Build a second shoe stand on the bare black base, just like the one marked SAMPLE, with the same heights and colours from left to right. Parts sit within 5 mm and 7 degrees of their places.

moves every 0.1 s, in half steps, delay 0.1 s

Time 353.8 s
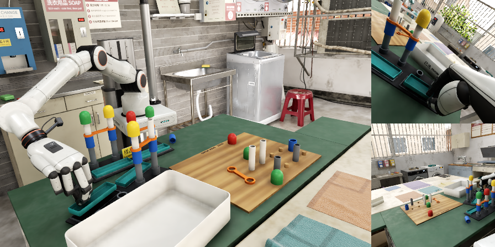C520 R417614415514599495587485454000t521556676i533575678m508575677r486561580l469559572e405525524

hold
hold
R504496504
hold
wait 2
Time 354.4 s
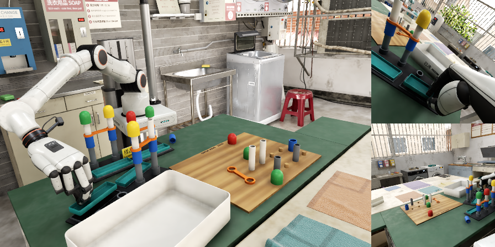C520 R417613415514599494587485453000t521556676i533575678m508575677r486561580l469559572e405525525

R503508503501500499500
R504518501504500496500
R503520503
R500514503
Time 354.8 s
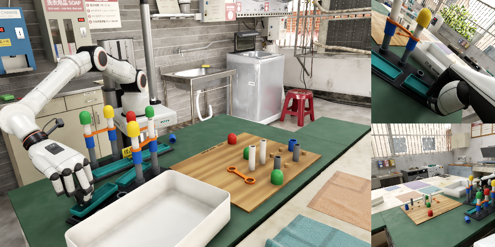C520 R418616415515599496587485453000t521556676i533575678m508575677r486561580l469559572e405527523

R502510504
R500510503
R501506501
hold
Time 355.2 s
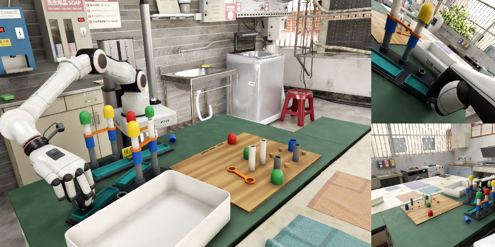C520 R418619415516599496587484453000t521556676i533575678m508575677r486561580l469559572e405529523

R500502503
Rt502520492m500491496
Rt501515495i498492497m500493497
R500500503t500505498i499497499m500498499
Rt500499500i500501500m499500500
R500498503t500499500i500501500m499501500
Rt500499500i500502500m500502500
Rt500498500i500502500m500503500
